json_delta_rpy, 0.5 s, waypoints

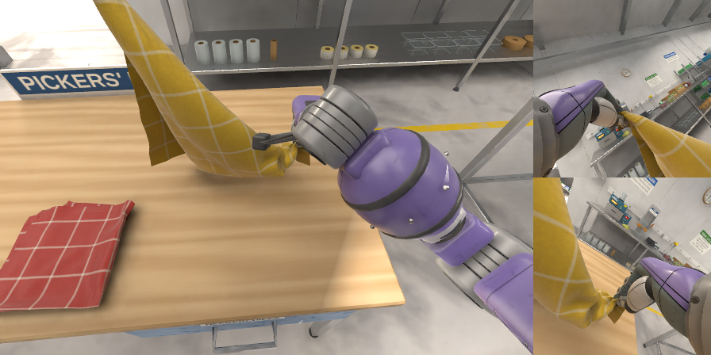R 523 -102 950, 26 -3 -97, 96 -12 26, 0, tips 13 41 123, 22 47 124, 3 49 126, -13 47 122. L 560 181 1206, 69 -46 -56, -47 31 -83, 0, tips 14 -44 125, 22 -51 126, 4 -47 125, -13 -47 122. Base. Head -5 52. Camera 165 -6 1295, 61 -5 -79, -9 -100 0

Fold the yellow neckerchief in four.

{"right": {"position": {"x": 18.5, "y": -59.3, "z": 55.2}, "rotation": {"roll": -1.0, "pitch": -8.5, "yaw": 3.6}, "thumb": {"thumb_x": 7.4, "thumb_y": 35.6, "thumb_z": -21.2}, "index": {"index_x": -3.4, "index_y": -22.3, "index_z": -12.8}, "middle": {"middle_x": 2.1, "middle_y": -14.8, "middle_z": -8.9}, "ring": {"ring_x": 0.0, "ring_y": -0.1, "ring_z": 0.0}}, "left": {"position": {"x": 9.8, "y": 6.5, "z": -0.4}, "rotation": {"roll": 1.9, "pitch": 2.9, "yaw": 4.8}, "grip": 0.01, "thumb": {"thumb_x": 6.5, "thumb_y": -42.6, "thumb_z": -24.0}, "index": {"index_x": -3.8, "index_y": 26.7, "index_z": -14.3}, "middle": {"middle_x": 1.0, "middle_y": 12.4, "middle_z": -7.4}, "ring": {"ring_x": 0.0, "ring_y": 0.1, "ring_z": 0.0}}, "base": {"forward": 0.0, "left": 0.1, "turn_left": 0.0}, "head": {"pan": -0.2, "tilt": -0.1}}
